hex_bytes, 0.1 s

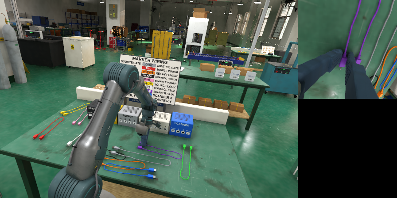R 19 668 801, -7 96 -27, -26 -28 -92, 14. Base. Camera 1481, 3 41 91, 100 -8 0

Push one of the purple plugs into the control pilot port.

80682177C800800800FFF800800800
